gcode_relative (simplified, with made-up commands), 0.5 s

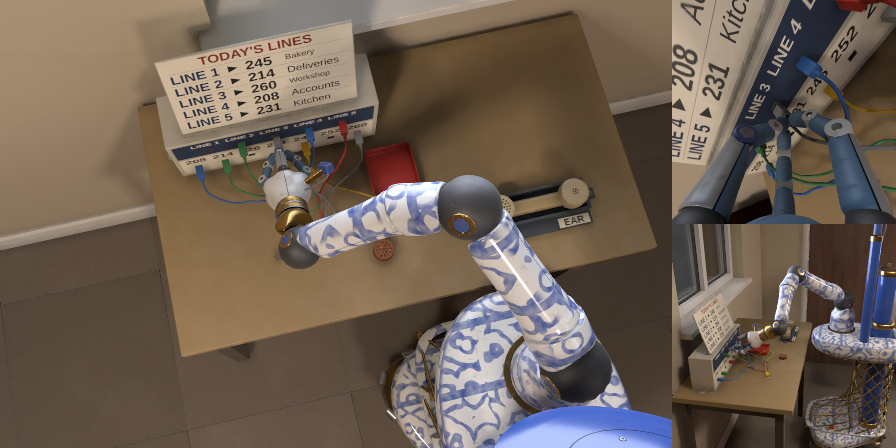R 580 391 129, 87 0 -49, -49 0 -87, 5, tips 0 -2 146, 14 8 146, -13 7 146. Base. Camera 76 387 1510, 24 -5 -97, -23 -97 -1

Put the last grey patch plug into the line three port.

G91 G1 X1.4 Y-0.2 Z0.8 A0.0 B0.0 C0.0 S0.0
M100 (thumb) 0.0 -1.7 2.8
M100 (index) 6.4 3.8 3.6
M100 (middle) -0.3 -0.8 3.6
